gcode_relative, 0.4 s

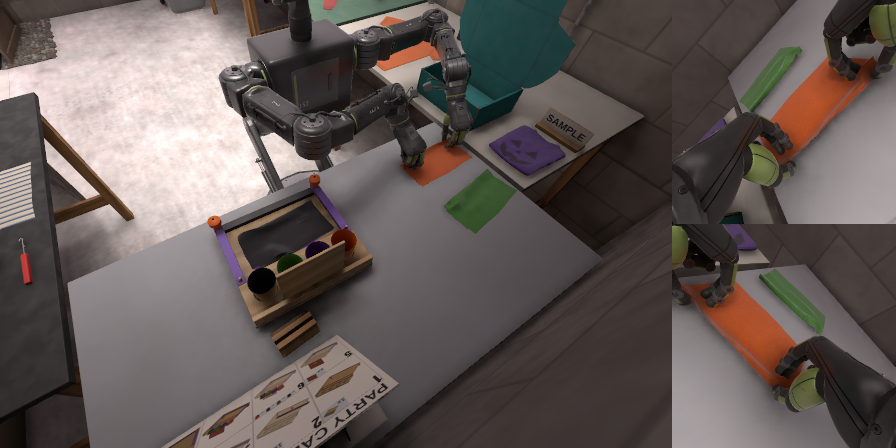R 389 182 15, -1 0 -100, 97 26 -1, 15, tips 15 32 124, 23 62 125, 7 63 125, -10 40 66, -21 39 59. L 380 362 15, -2 -1 -100, -97 22 2, 16, tips 15 -32 124, 24 -63 125, 6 -63 125, -10 -40 66, -22 -39 60. Base. Camera 874 -416 725, -47 30 -83, 53 85 1

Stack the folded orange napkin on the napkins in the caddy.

T1 G91 G1 X0.0 Y0.0 Z0.0 A0.0 B0.0 C0.0 S9.1
T1 M100 (thumb) -0.1 1.8 0.1
T1 M100 (index) 0.0 -1.2 0.1
T1 M100 (middle) 0.1 -2.2 -0.1
T1 M100 (ring) -0.1 0.0 0.9
T2 G91 G1 X-1.0 Y0.8 Z0.3 A0.0 B0.0 C0.0 S0.0
T2 M100 (thumb) 1.0 -12.0 -3.7
T2 M100 (index) -1.0 6.1 -1.6
T2 M100 (middle) 0.0 5.4 -1.8
T2 M100 (ring) 0.1 0.0 -4.5
T2 M100 (little) 0.8 0.0 -3.1
